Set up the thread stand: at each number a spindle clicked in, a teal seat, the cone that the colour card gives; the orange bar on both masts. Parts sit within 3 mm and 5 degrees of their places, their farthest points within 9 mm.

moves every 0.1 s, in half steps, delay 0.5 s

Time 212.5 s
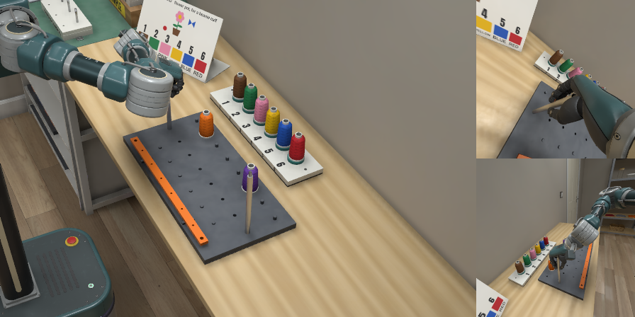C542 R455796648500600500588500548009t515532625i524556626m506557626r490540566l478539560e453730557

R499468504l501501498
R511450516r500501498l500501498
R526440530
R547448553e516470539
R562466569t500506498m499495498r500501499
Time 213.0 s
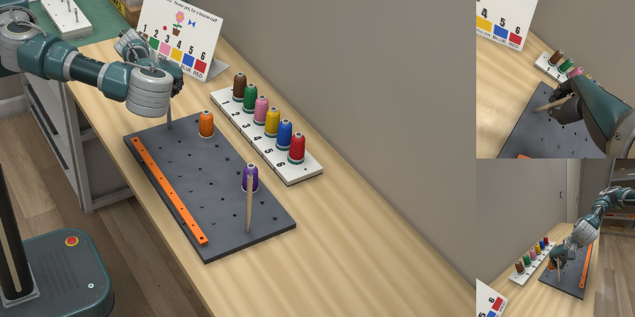C542 R455796648500600500588500548007t516534624i524556625m507556626r490540564l479539557e453730557

R571480577
R571486579r500500499l500500499e517492570
R571490579499500498500i499498500e515490573
R569494578
R569498578
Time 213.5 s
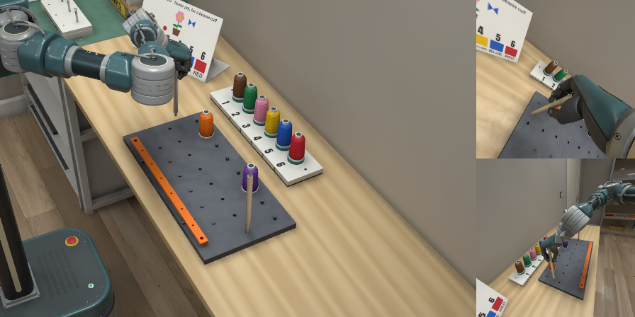C542 R463784657500600500588500548007t516534624i524556625m507556626r490541561l479540555e455724562

R568502574
R562502567e502506570
R553504559e498506565
R544506550e496510557
R535510542e496512549
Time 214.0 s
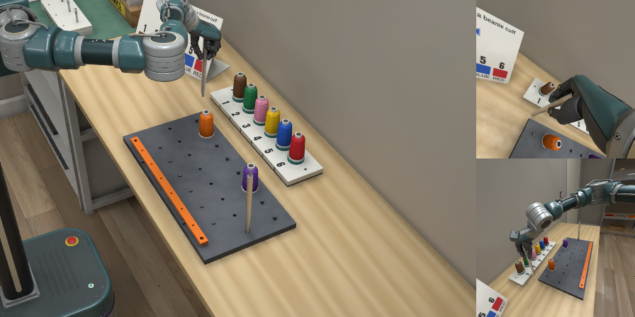C542 R483781678499600499588501548007t516534624i524556625m506555626r490541560l478540554e460721581

R526514530
R515516516
R504510507
hold
hold
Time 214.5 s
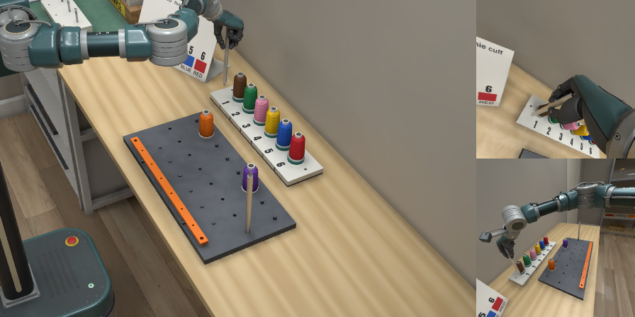C542 R498783694499600499588501548007t516534624i523556625m506555626r490541560l478540554e460723599

R498498501
R498498501
hold
hold
R499506504
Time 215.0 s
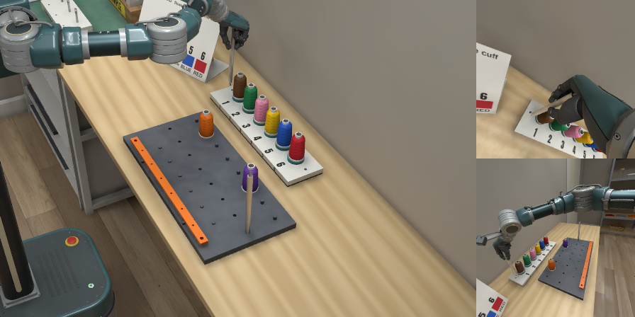C542 R502785697500600500588501548007t516534624i523556625m506555626r490541560l478540554e459725605

R505512509
R506516513t499505499
R504514513
R502514508
R502512499
R501512498
R501512498
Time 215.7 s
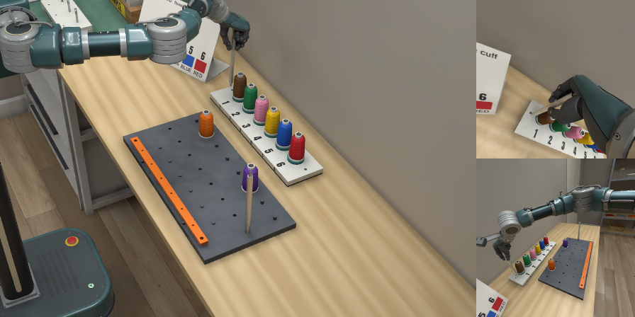C542 R502787698500600500588500548007t516534624i523556625m506555626r490541560l478540554e459726606

R495512497
R490512495
R491512497
hold
hold
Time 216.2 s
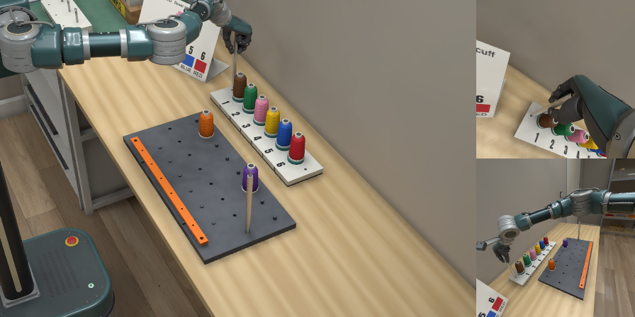C542 R504791699500600500588500548007t515533624i523556625m506555626r490541560l478540554e458729608

hold
R496508499500500500500
hold
hold
R496496499
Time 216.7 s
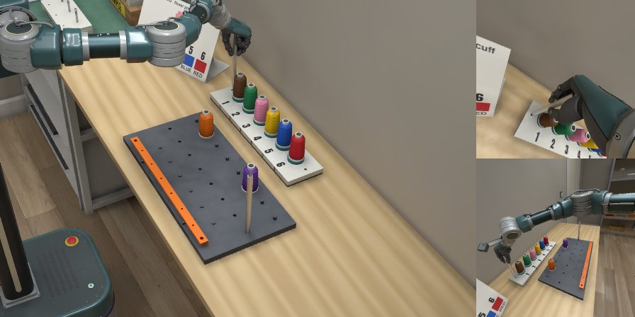C542 R504792699500600500588500548006t515533624i523555625m506554625r490541560l478540554e459730607

R496482499
R496470501
R496464499
R496476499
R496490501
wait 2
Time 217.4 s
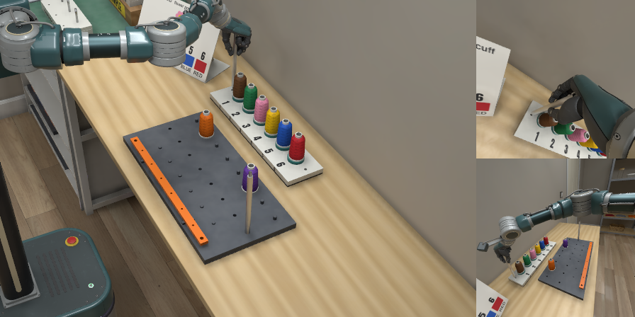C542 R504791699500600500588500548007t515533625i523556625m506554625r490541560l478540554e459729607

hold
hold
hold
R493512498e499500504
R489524497
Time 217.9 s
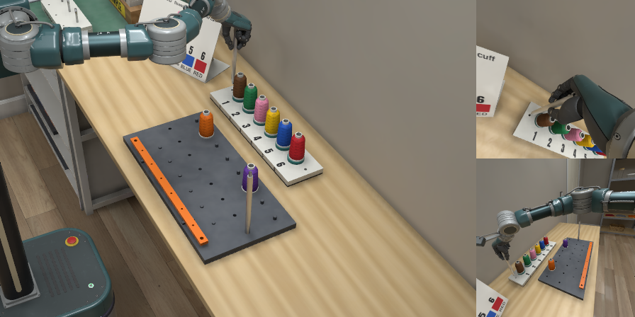C542 R504786699500600500588500548007t515533625i523556625m506554625r490541560l478540554e459727606

R491524498
R498518499
R502512499
R502512499
R498510499
R494510500
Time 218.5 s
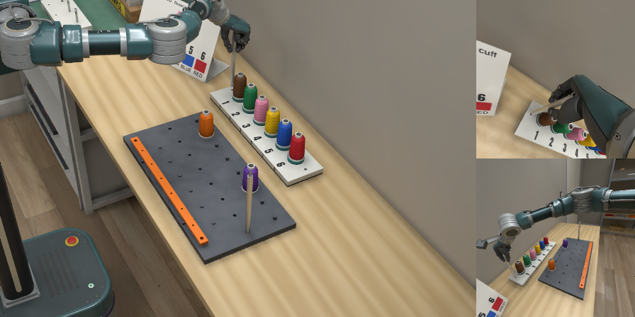C542 R502790698500600500588500548007t515533625i523556625m506554625r490541560l478540554e459727606

hold
hold
hold
hold
hold
